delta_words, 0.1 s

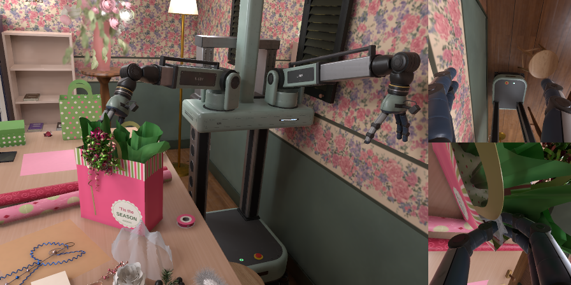R -332 413 1069, -21 81 -55, -45 -58 -68, 0, tips 0 -7 145, 12 9 146, -12 9 146. L 587 347 1042, 0 100 0, -94 0 -35, 126, tips 0 75 145, 12 -74 147, -12 -74 147. Camera 1441, 2 36 93, 100 -6 0

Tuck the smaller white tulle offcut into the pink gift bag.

R up 4 open 23t500485500i500511501m500510501 L right 0
